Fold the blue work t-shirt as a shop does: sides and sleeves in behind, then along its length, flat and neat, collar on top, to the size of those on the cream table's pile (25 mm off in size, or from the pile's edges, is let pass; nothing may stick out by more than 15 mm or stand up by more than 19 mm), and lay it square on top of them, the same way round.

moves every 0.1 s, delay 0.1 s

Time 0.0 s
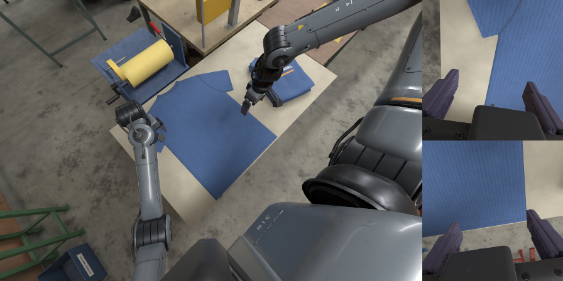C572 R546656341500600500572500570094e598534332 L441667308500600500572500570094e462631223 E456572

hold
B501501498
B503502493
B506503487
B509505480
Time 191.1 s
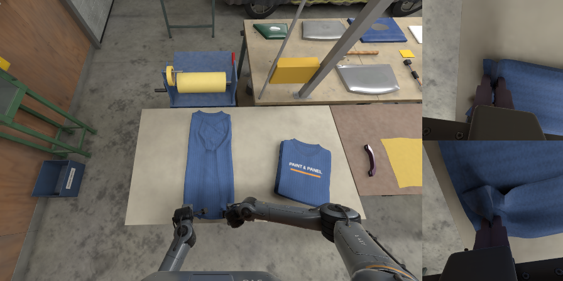C569 R527743240501600505498495600008e598637236 L474743238501600500497500600009e453640167 E500569

R501502495
R501502495500500500507
R501502495
R501502495500500500507
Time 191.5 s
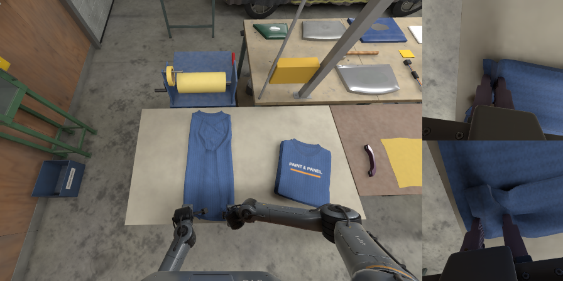C569 R527743239500600505498495600029e599637236 L474743238501600500497500600009e453640167 E500569

R501502495
R501502495500500500506
R500502496
R500502496499500500506
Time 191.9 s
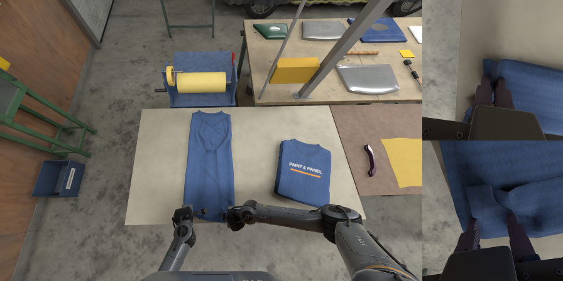C569 R527743238500600505498495600041e599637235 L474743238501600500497500600009e453640167 E500569

R501502496
R501502495
hold
hold
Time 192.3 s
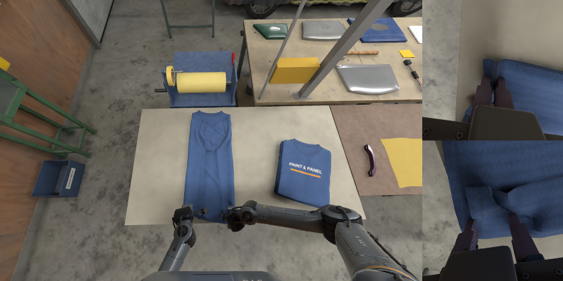C569 R527743237500600505498495600046e599637235 L474743238501600500497500600009e453640167 E500569

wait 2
R500500499
R500499498
R500497498
R501496498500500500497
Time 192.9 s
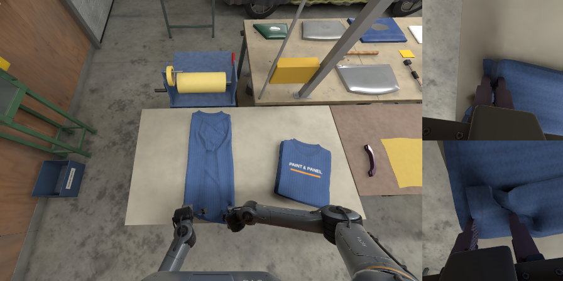C569 R527742237500600505498496600047e599637235 L474743238501600500497500600009e453640167 E500569

R501497498499500500500
R500498497499500500496
R500499496499500500500
R500501495498500500500
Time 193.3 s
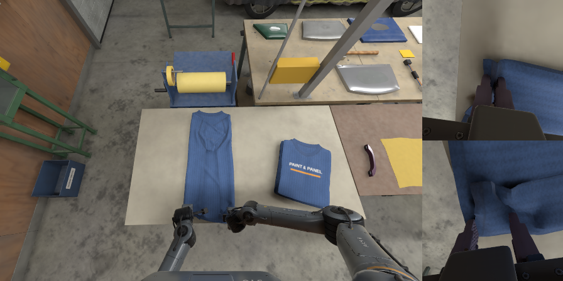C569 R527741236500600504498496600043e600637234 L474743238501600500497500600009e453640167 E500569

R500502497
R500503499
R500504500
R500503500
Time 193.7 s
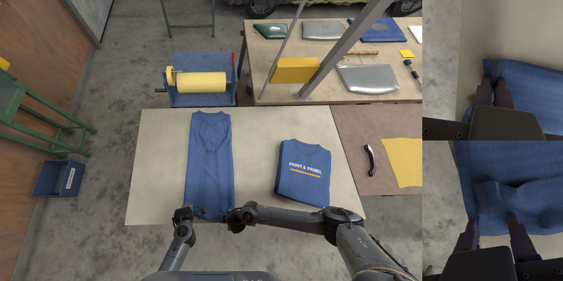C569 R527742234500600502498498600043e600637234 L474743238501600500497500600009e453640167 E500569

R500502500
hold
hold
hold
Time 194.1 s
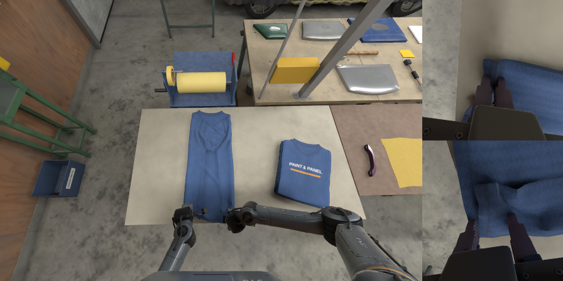C569 R527743234500600502498498600043e599637234 L474743238501600500497500600009e453640167 E500569

hold
R500501500
R500502500500500500495
R500502501
R500501502499500500490
R500501503
R500502503500500500490
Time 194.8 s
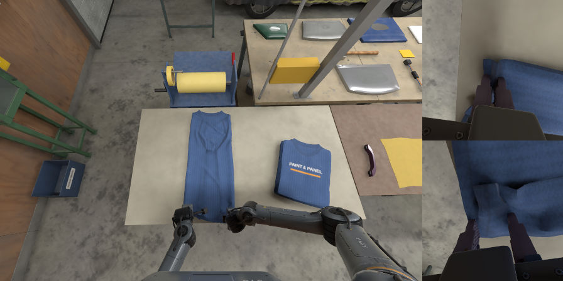C569 R527743235500600501498499600043e599637234 L474743238501600500497500600009e453640167 E500569

R500502502500500500490
R500502502500500500490
R500502502
R501502502500500500494
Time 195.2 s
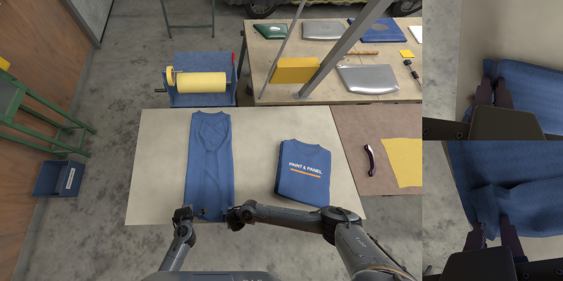C569 R527743236500600502498498600023e599637234 L474743238501600500497500600009e453640167 E500569

R501502503
R501502502500500500495
hold
R501502502500500500493
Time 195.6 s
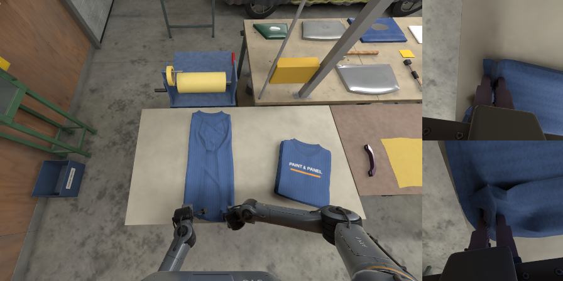C569 R527743237500600502498498600014e599637234 L474743238501600500497500600009e453640167 E500569

R501502503500500500493
hold
hold
hold
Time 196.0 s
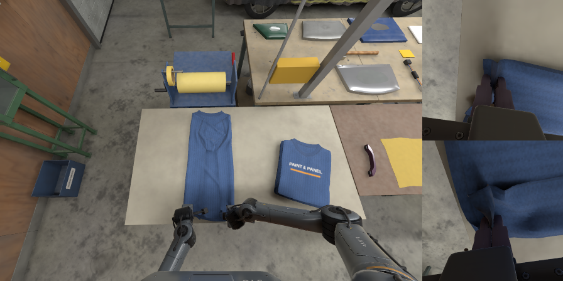C569 R527743237500600502498498600006e599637235 L474743238501600500497500600009e453640167 E500569

R501502501500500499490
hold
hold
hold
hold
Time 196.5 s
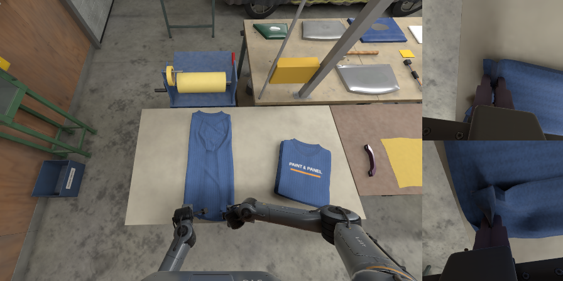C569 R527743238500600502498498600004e599637235 L474743238501600500497500600009e453640167 E500569

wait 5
L500501500
R501500502 L500500501
R501498504501500500500 L500498503501500501500
R501495506502500500500 L500494506503501501500
R501492506502500500500 L501492507503501500500
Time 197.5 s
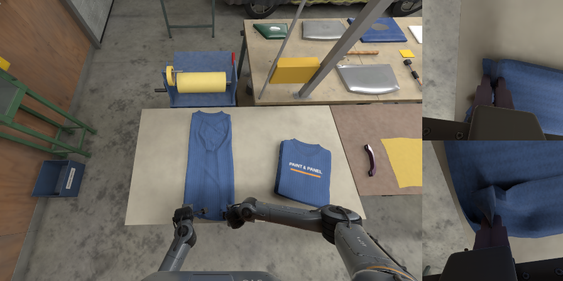C569 R527742239500600503498497600004e599637235 L474742239500600502497498600008e452640167 E500569

R500490508502500501500 L500491507503500500500
R501489511503500500500 L500489510504500500500
R501488513504500500500 L501488513504500500500
R500487514505500500500 L501487515505500501500
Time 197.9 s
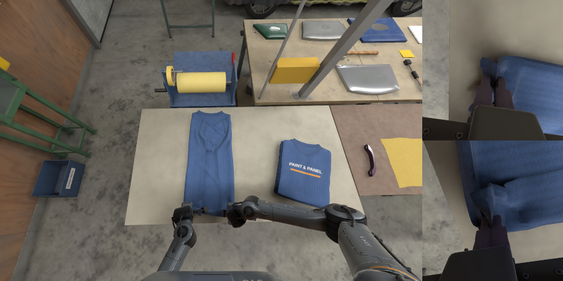C569 R527737243500600507498493600004e601636236 L474737243500600507498493600008e451640166 E500569

R500486517506500500500 L501486517506500501500
R500485519506500500500 L500485519506500500500
R501484521506500500500 L500484521506500500500
R501482521506500500500 L501482522506500500500
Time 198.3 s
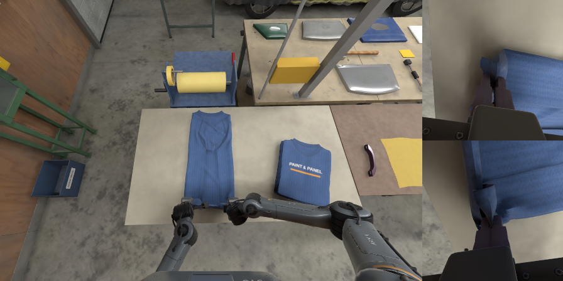C569 R528731250500599515498485599004e604633238 L474731251499599515498484599008e450640167 E500569

R501481520506500500500 L501481521506500500500e494504506
R500481520506500500500 L501481520506500500500
R500482520506500500500 L500481521506500500500
R501481520506500500500 L501481521506500500500
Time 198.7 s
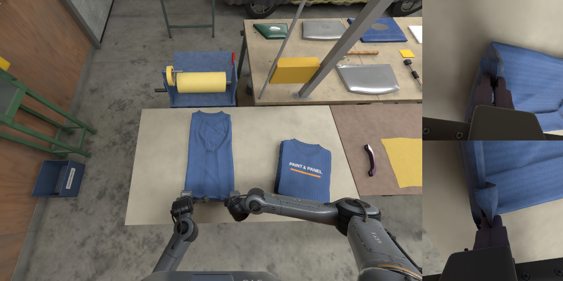C569 R528722259500597524498476597004e607630240 L474722260499597524498475597008e448641169 E500569

R501481521506500500500 L501481521506500500500
R501481521506500500500e504491509 L501481521505500501500
R500480521506500500500e504491510 L501481521505500501500
R501480521506500500500 L501480521506500500500
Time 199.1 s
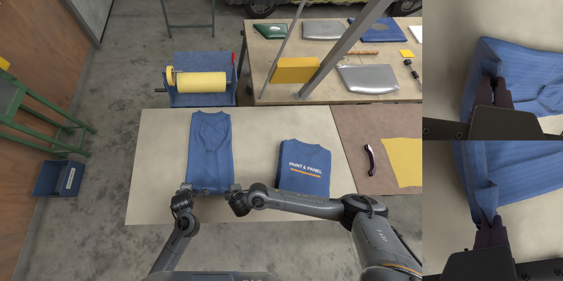C569 R528714269499594533498467594004e609627243 L475714270499595532498468595008e448643173 E500569

R500481520505500500500 L500480520506500500500
R501481520505500500500 L501481520505500500500e497505513
R501480521505500500500 L501480522505500500500
R501480522505500500500 L501480522504500500500
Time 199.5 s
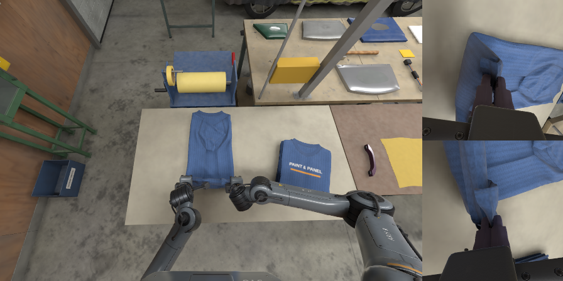C569 R529705278499592540498460592004e610625245 L475705279499591540498460591008e447645177 E500569

R500480521505500500500 L501481521504500500500
R500480521505500500500 L501480522505500500500
R500480521504500500500 L501480521505500500500
R500480521504500500500 L501480522504500500500
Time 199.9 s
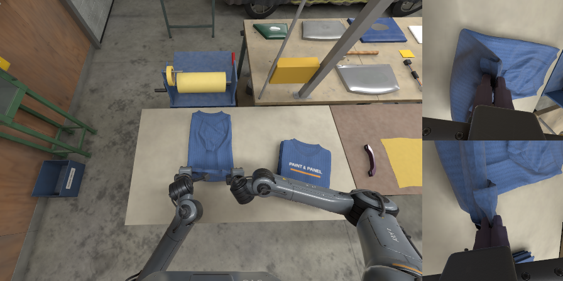C569 R529696287499589546498454589004e611623246 L475696289499588547498453588008e447647184 E500569

R500480521505500500500 L500480522504500500500
R501480522505500500500 L501480522504500501500
R501480521504500500500e497501502 L501481520504500501500e501504522
R501481519503500500500e494504501 L501481520503500500500e500503521
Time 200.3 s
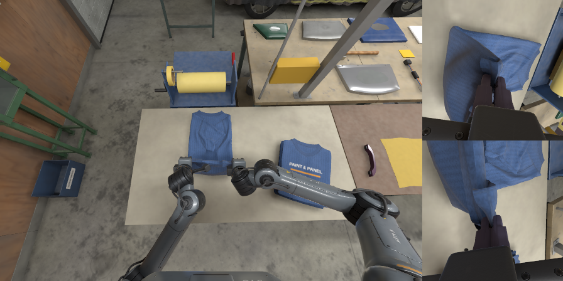C569 R529687297499585552498448585004e611623246 L476687298498586552499448585008e449649192 E500569

R500483518502500500500e494505500 L499482519503500500500
R501485516502500500500 L501484517
R501486514502500500500 L501487514502500500500
R501488513502500500500 L501488513502500500500
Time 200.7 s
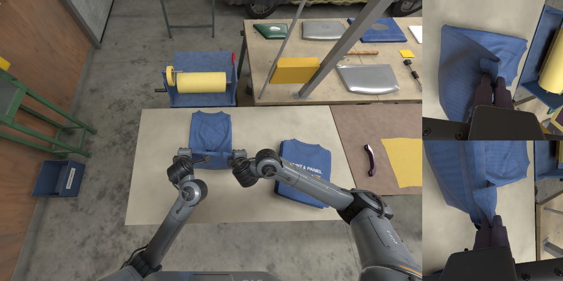C569 R529680304499584555498445584004e608625246 L476680306499583555499445583008e450650201 E500569

R500490511502500500500 L500490511
R500491509 L500491510501500500500
R500493507501500500500 L500493507501500500500
R499495504 L500495504501500500500
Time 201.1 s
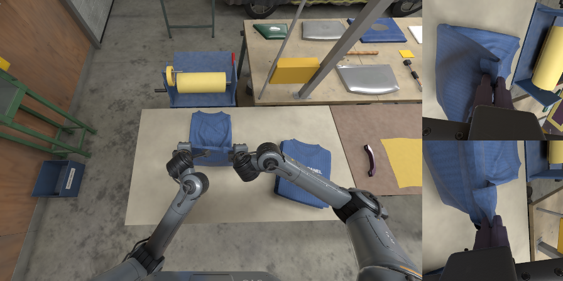C569 R529676309498582557498443582004e606626247 L476675311499582557499443582008e451650207 E500569

R500497503 L500498502
R500499501501500500500 L500499501
hold
hold
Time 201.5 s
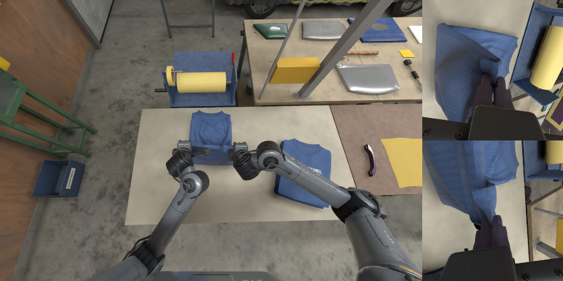C569 R529675310498582557498443582004e606627247 L476674312499582557499443582008e452650208 E500569

hold
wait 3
R500500503 L500500503
R500500507 L500501507
R500501512499500500500 L500501513
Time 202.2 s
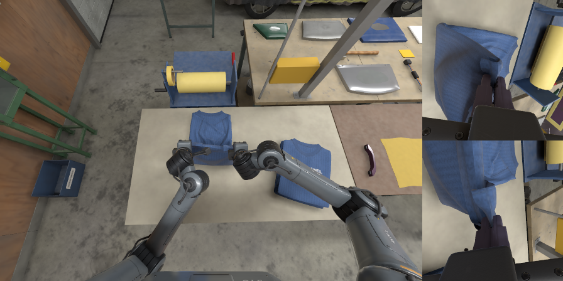C569 R529675311498582557498443582004e606626248 L476674312499582557499443582008e452650209 E500569

R499502516 L500502516
R499502518499500500500 L500503518499499500500
R500504518 L500505518
R501505518499500500500 L500505518499500499500
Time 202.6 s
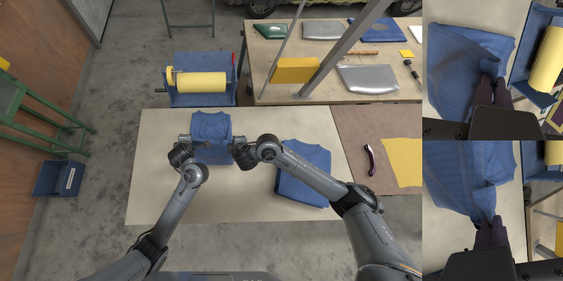C569 R529676318499583556498444583004e604625251 L476676320498583556498444583008e454649213 E500569

R501506516 L500507516
R500507516499500500500 L500508515499500500500
R500509515 L501510515e504498509
R500511513499500500500 L501510514499500500500e498499509
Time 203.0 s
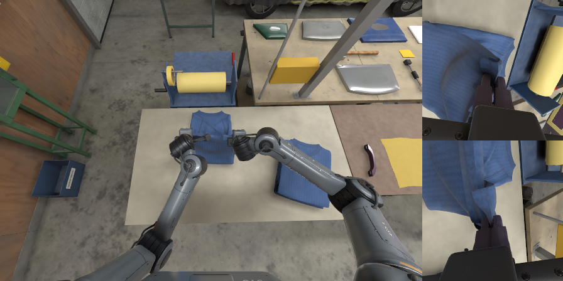C569 R529679325499584554498446584004e603623255 L476679327499584554498445584008e458648217 E500569

R500511512499500500500 L500510512e495500508
R500509509499500500500 L499509509499500500500e498500505
R501505506 L500506506
R501503502 L501502503
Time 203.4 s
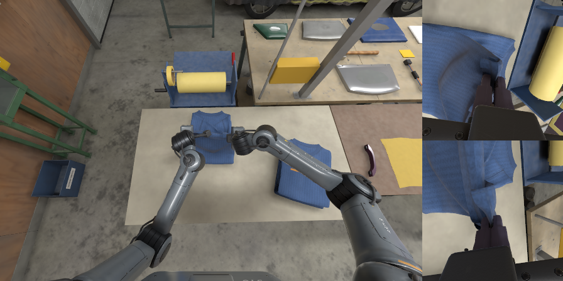C569 R530683330499585553498447585004e601622257 L476684332498585553498447585008e457648221 E500569

R500501500
hold
hold
hold
hold
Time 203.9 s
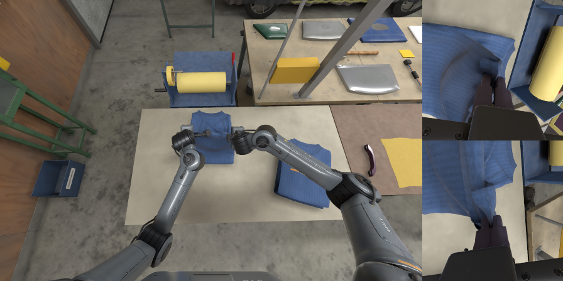C569 R530684330499585553498447585004e601622257 L476684332498585553498447585008e457647221 E500569

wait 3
L500500499
R500500499 B501500500
R500500497 L500500498 B503500500
R500500497 L500500497 B504500500
R500500496 L499500496 B504500500
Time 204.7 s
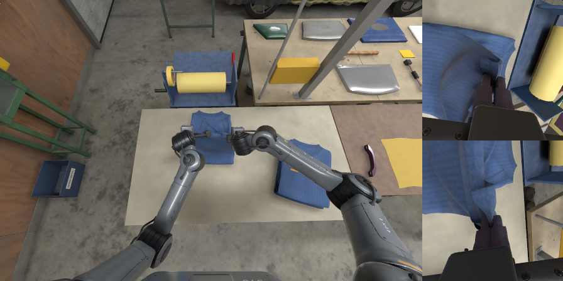C569 R530684329499585553498447585004e602622257 L477684331499585553498447585008e457647220 E500569

R500500495 L499500495 B505500500
R500500494 L500500494 B506500500
R500499494 L500499494 B507499500
R499500492 L500500492 B508499500
